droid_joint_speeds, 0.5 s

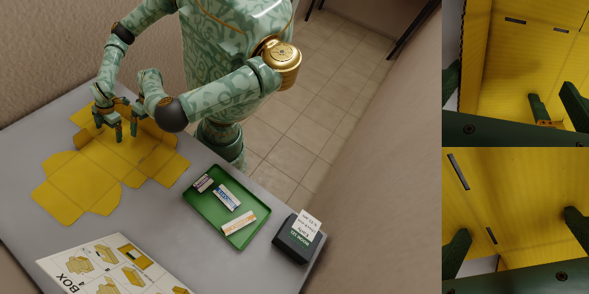R joints 46 35 -66 95 68 -88 62, 475 -172 16, 22 7 -97, -30 95 0, 109. L joints 84 -8 -115 96 88 -98 72, 354 -67 78, 33 10 -94, 89 30 35, 110. Torso joints 361. Base. Camera 540 543 876, -40 -38 -84, -78 61 9

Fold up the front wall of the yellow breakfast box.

[0.00, 0.00, 0.00, 0.00, 0.00, 0.00, 0.00, 0.00, -0.06, 0.18, 0.09, -0.27, -0.08, 0.23, -0.52, 0.00, 0.000, 0.000, 0.000, 0.000]
